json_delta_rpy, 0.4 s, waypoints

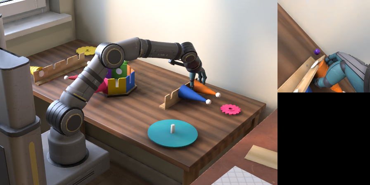R 636 -156 42, 0 0 -100, 100 0 0, 42, tips 13 12 104, 18 68 105, 3 66 105. Base. Camera -733 -1004 844, 67 57 -46, 65 -76 1

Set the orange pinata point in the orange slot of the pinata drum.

{"arm": {"position": {"x": 0.0, "y": -0.2, "z": 8.0}, "rotation": {"roll": -0.5, "pitch": 0.1, "yaw": 0.5}, "grip": 0.34, "thumb": {"thumb_x": 1.9, "thumb_y": 20.6, "thumb_z": -4.0}, "index": {"index_x": -0.2, "index_y": -14.6, "index_z": -1.9}, "middle": {"middle_x": 0.1, "middle_y": -7.6, "middle_z": -1.8}}, "base": {"forward": 0.1, "left": 0.8, "turn_left": 0.0}}
